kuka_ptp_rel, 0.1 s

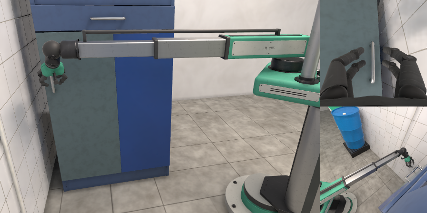R joints -40 285 285 -43 -76 -15, 1000 597 786, 61 -35 -71, 49 87 0, 42, tips 18 -29 147, 18 29 146, -18 29 146, -18 -29 146. Torso joints 631. Camera -33 1326 1156, 47 -79 -40, -86 -51 1

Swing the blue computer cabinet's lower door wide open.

GRIP(42.4)
